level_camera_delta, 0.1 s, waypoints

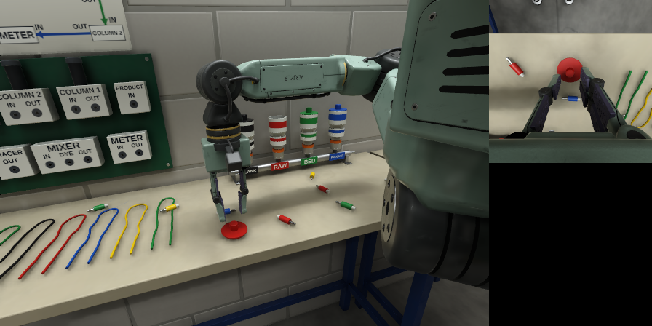R -44 250 409, 0 100 0, -97 0 -26, 34. Base. Camera 316, -2 35 93, 100 7 0

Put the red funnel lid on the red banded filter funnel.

R500520500500501501500 B499500500
